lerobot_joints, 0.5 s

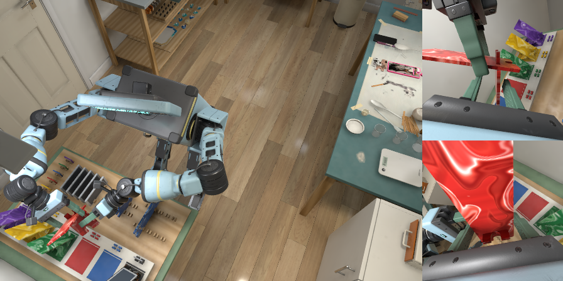R joints 144 17 -102 53 140 -80 -9, 622 -50 324, 2 57 -82, 73 -57 -38, 81. L joints 153 26 -116 108 46 -31 29, 601 -16 294, 72 -57 -39, -61 -26 -75, 45. Torso joints 396. Base. Camera 726 548 1417, -47 -21 -86, -38 92 -1
{"right_j1.pos": 144.4, "right_j2.pos": 17.1, "right_j3.pos": -101.9, "right_j4.pos": 53.3, "right_j5.pos": 139.8, "right_j6.pos": -80.0, "right_j7.pos": -9.5, "right_grip.pos": 73, "left_j1.pos": 153.2, "left_j2.pos": 26.4, "left_j3.pos": -115.6, "left_j4.pos": 108.3, "left_j5.pos": 46.0, "left_j6.pos": -31.2, "left_j7.pos": 29.0, "left_grip.pos": 41, "t1.pos": 395.6, "forward.pos": 0.0, "left.pos": 0.0, "turn_left.pos": 0.0}

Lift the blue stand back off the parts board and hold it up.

{"right_j1.pos": 147.4, "right_j2.pos": 22.7, "right_j3.pos": -106.6, "right_j4.pos": 68.9, "right_j5.pos": 133.8, "right_j6.pos": -66.3, "right_j7.pos": 1.9, "right_grip.pos": 65, "left_j1.pos": 153.0, "left_j2.pos": 33.7, "left_j3.pos": -108.8, "left_j4.pos": 117.3, "left_j5.pos": 53.3, "left_j6.pos": -40.8, "left_j7.pos": 24.0, "left_grip.pos": 22, "t1.pos": 395.3, "forward.pos": 0.0, "left.pos": 0.0, "turn_left.pos": 0.0}
